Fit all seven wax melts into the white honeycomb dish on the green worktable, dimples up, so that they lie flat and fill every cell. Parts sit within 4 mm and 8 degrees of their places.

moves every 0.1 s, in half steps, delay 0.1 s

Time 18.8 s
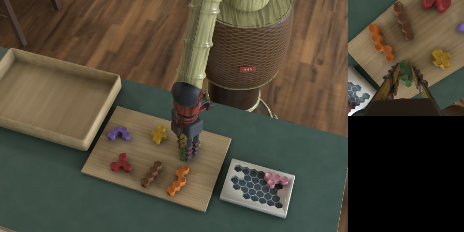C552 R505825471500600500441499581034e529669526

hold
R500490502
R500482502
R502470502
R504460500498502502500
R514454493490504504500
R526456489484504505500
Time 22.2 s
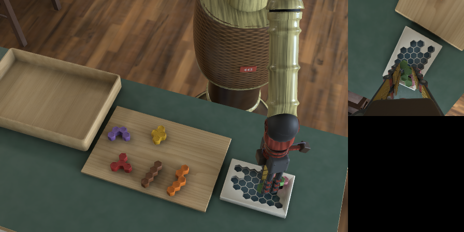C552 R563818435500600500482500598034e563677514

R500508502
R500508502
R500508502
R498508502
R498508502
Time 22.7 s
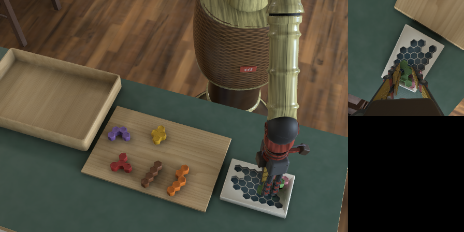C552 R563821435500600500482500598034e563678513

R498508502
R498508502
R498508502
R500506502
R500504502
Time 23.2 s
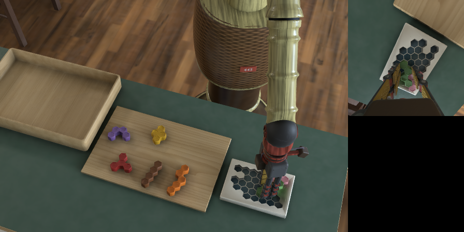C552 R563824435500600500482500598034e563680512

hold
hold
R498498502500500500510
R498498502500500500507
hold
hold
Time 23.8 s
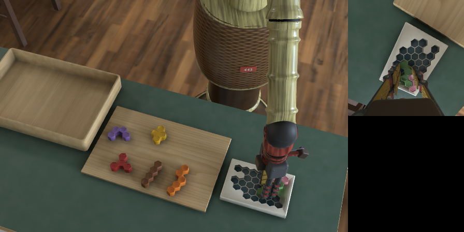C552 R563825435500600500482500598036e563681511

hold
hold
R498492502
R498486502
R498478504
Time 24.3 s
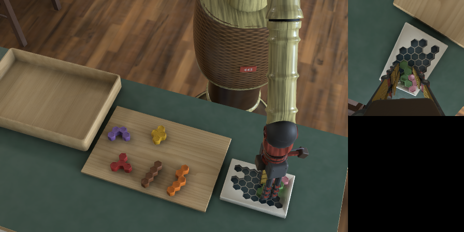C552 R563824435500600500482500598041e563680512

R496466504496498500500
R486456509492496500524
R469450521484494501500
R448450534478492501500
R422456550474488503500
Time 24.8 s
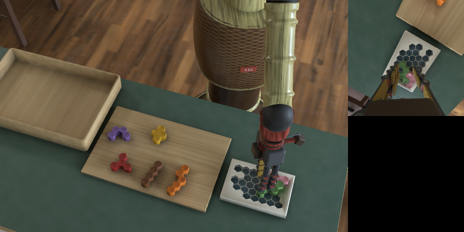C552 R559815438499600491478509597041e562672518

R405466560474484507500
R391480567477480513500
R385490571481480515500
R383498575491482516500
R383500575499482516500
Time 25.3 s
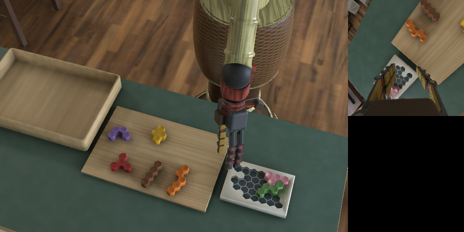C552 R528809458493595469459526588065e546655537

R383508575509480514500
R383514577517480511500
R383520577522480507500
R387522575528482501500
R399524569530484497500
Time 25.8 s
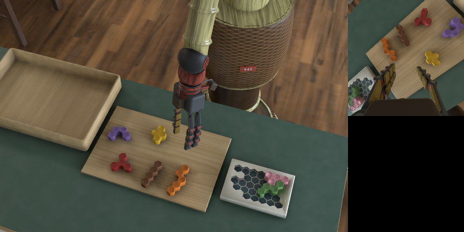C552 R500813476491597479443513581065e533655542

R419524558528486493500
R442524543524490491500
R463518528520494493500
R485512515512496497500
R498506506506498500500
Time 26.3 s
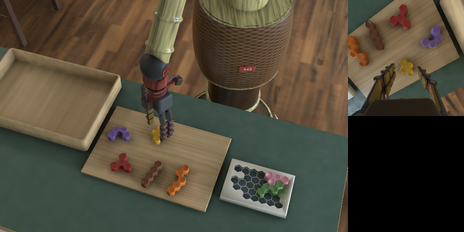C552 R483819488500600499435501576065e518663540

R502502504502500500500
hold
hold
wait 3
R504494502
R506494502
